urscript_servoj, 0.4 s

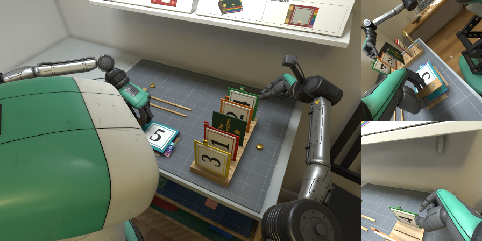R joints 100 5 -66 41 -79 58 -164, 691 106 164, -28 61 -74, 91 43 0, 5, tips 15 33 125, 15 61 126, 6 44 74, -10 40 66, -22 39 60. L joints 75 115 -65 126 133 -62 -65, 349 349 73, 1 -1 -100, -39 92 -2, 20, tips 15 -30 124, 24 -65 125, 6 -65 125, -10 -43 56, -22 -42 51. Torso joints 160. Base. Camera 142 -237 667, 38 59 -71, 81 -59 -6
servoj([1.7421, 0.0861, -1.1572, 0.7160, -1.3745, 1.0090, -2.8560]) # right
rq_move(243) # right
set_thumb([0.015, 0.033, 0.125]) # right
set_index([0.015, 0.061, 0.126]) # right
set_middle([0.006, 0.044, 0.074]) # right
set_ring([-0.010, 0.040, 0.066]) # right
set_little([-0.022, 0.039, 0.060]) # right
servoj([1.3028, 2.0084, -1.1281, 2.1962, 2.3230, -1.0841, -1.1360]) # left
rq_move(203) # left
set_thumb([0.015, -0.030, 0.124]) # left
set_index([0.024, -0.065, 0.125]) # left
set_middle([0.006, -0.065, 0.125]) # left
set_ring([-0.010, -0.043, 0.056]) # left
set_little([-0.022, -0.042, 0.051]) # left
set_torso([0.160])
set_base([0.000, 0.000, 0.0000])

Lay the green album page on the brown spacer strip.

servoj([1.7135, 0.0803, -1.1770, 0.7549, -1.3946, 0.9676, -2.8244]) # right
rq_move(246) # right
set_thumb([0.015, 0.035, 0.125]) # right
set_index([0.016, 0.059, 0.126]) # right
set_ring([-0.010, 0.040, 0.065]) # right
set_little([-0.022, 0.039, 0.059]) # right
servoj([1.2929, 2.0038, -1.1597, 2.1937, 2.3199, -1.0577, -1.1600]) # left
rq_move(241) # left
set_thumb([0.016, -0.040, 0.121]) # left
set_index([0.023, -0.061, 0.124]) # left
set_middle([0.006, -0.060, 0.123]) # left
set_little([-0.021, -0.041, 0.051]) # left
set_base([0.000, 0.000, -0.0003])
